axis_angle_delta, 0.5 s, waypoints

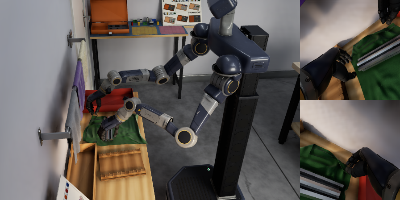R 694 -109 64, 6 15 -99, 100 -6 5, 3, tips 15 38 124, 21 56 126, 4 56 125, -13 57 121, -27 59 109. L 610 97 59, 5 -5 -100, -100 1 -5, 40, tips 15 -19 125, 21 -74 126, 4 -74 126, -12 -75 122, -28 -77 109. Base. Camera 557 1322 1057, -11 -83 -54, -99 12 1

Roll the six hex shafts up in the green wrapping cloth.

right position: 0.4 0.2 -0.5; rotation: 0.08 -0.04 -1.00 4.7; gripper: 0.4; thumb: -0.1 -0.1 0.0; index: 0.0 0.1 -0.1; middle: 0.0 0.0 0.0; ring: 0.0 0.0 0.0; little: 0.0 0.0 0.0
left position: 8.2 -4.2 0.7; rotation: -1.00 -0.06 -0.02 5.1; gripper: 4.0; thumb: 0.0 0.0 0.0; index: 0.0 0.0 0.0; middle: 0.0 0.0 0.0; ring: 0.0 0.0 0.0; little: 0.0 0.0 0.0
